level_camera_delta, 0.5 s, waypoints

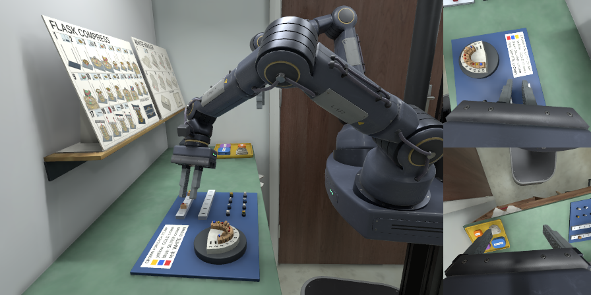R 150 109 1000, 0 100 0, -23 0 -97, 110. L -101 284 588, -19 87 -45, -92 1 40, 20. Camera 368, -1 27 96, 100 5 0

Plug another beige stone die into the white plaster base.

R500500501500500500500 L476528544499467501500
